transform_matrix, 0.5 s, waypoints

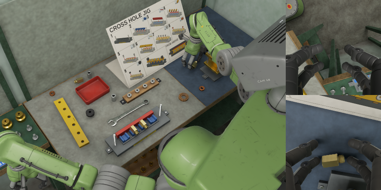R 627 -415 18, 0 0 -100, 25 -97 0, 51, tips 18 -34 147, 18 34 146, -18 33 147, -18 -34 147. L 477 486 134, 0 0 -100, 40 92 0, 35, tips 18 26 147, 18 -25 146, -18 -26 146, -18 25 146. Base. Camera -101 474 1210, 48 -38 -79, -62 -79 1
right matrix: 0.969 0.246 0.000 0.627 0.246 -0.969 0.002 -0.415 0.000 -0.002 -1.000 0.018; gripper: 0.051; thumb: 0.018 -0.034 0.147; index: 0.018 0.034 0.146; middle: -0.018 0.033 0.147; ring: -0.018 -0.034 0.147
left matrix: -0.918 0.396 -0.002 0.477 0.396 0.918 0.000 0.486 0.002 -0.001 -1.000 0.134; gripper: 0.035; thumb: 0.018 0.026 0.147; index: 0.018 -0.025 0.146; middle: -0.018 -0.026 0.146; ring: -0.018 0.025 0.146
base: 0.000 0.000 0.000

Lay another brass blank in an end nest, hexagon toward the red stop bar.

right matrix: 0.969 0.247 0.001 0.627 0.247 -0.969 0.002 -0.415 0.001 -0.001 -1.000 0.016; thumb: 0.018 -0.034 0.146; middle: -0.018 0.034 0.147
left matrix: -0.918 0.396 -0.002 0.476 0.396 0.918 -0.001 0.486 0.002 -0.002 -1.000 0.134; index: 0.018 -0.026 0.146; middle: -0.018 -0.025 0.146
